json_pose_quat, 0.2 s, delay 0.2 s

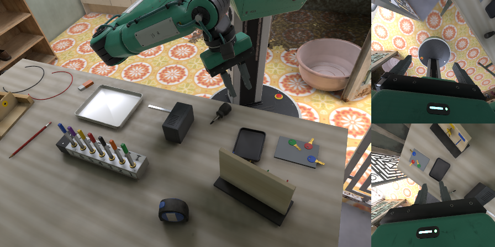R 554 -257 205, 22 27 -94, 16 -96 -24, 31. L 338 80 321, 0 0 -100, 0 -100 0, 110. Camera 1040 -421 659, -67 2 -74, 17 98 -12
{"right": {"position": [0.554, -0.257, 0.205], "rotation": [0.132, -0.982, -0.064, -0.123], "gripper": 0.031}, "left": {"position": [0.338, 0.080, 0.321], "rotation": [0.001, -1.000, -0.001, 0.001], "gripper": 0.110}}

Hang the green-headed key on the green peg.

{"right": {"position": [0.605, -0.165, 0.150], "rotation": [0.057, -0.991, -0.107, -0.057], "gripper": 0.015}, "left": {"position": [0.337, 0.081, 0.321], "rotation": [0.000, -1.000, -0.001, 0.001]}}
